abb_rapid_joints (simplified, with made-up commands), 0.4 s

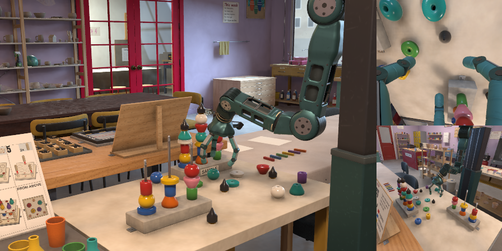R joints -30 3 107 -28 -74 -129, 443 159 133, 12 13 -98, -94 32 -8, 91, tips 0 -54 152, 46 27 152, -46 27 153. Torso joints 783. Base. Camera -886 931 549, 88 -44 -19, -45 -89 -1
MoveAbsJ [-29.8,2.6,107.4,-27.7,-73.8,-129.2], v10, fine, tool0;
g_MoveTo 91.0;
Set_thumb [0.0,-54.1,152.4];
Set_index [46.5,26.8,152.1];
Set_middle [-46.4,26.8,152.6];
Set_torso [783.5];
Set_base [0.0,0.0,0.0];

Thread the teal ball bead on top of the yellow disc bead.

MoveAbsJ [-17.7,13.2,89.3,-24.0,-65.5,-136.1], v300, fine, tool0;
g_MoveTo 91.5;
Set_thumb [0.0,-54.4,152.4];
Set_index [46.5,26.3,152.1];
Set_middle [-46.7,26.9,152.6];
